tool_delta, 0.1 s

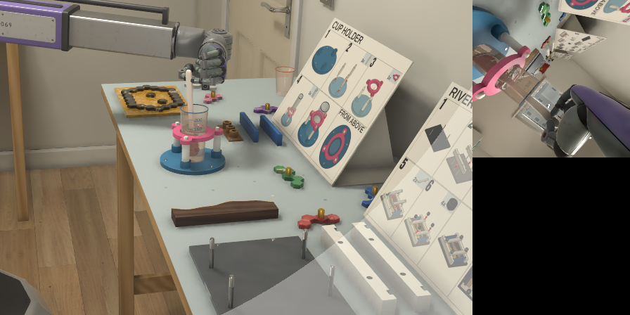R -85 470 1609, -70 2 -71, 71 0 -70, 0, tips 18 37 104, 19 58 103, 7 33 70, -8 29 64, -17 31 56. Base. Camera 659, 2 37 93, 100 -4 0

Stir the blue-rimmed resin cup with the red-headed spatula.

R500518517500500500500t499502497i501494497m500500500r500500499l501500501 B500500500
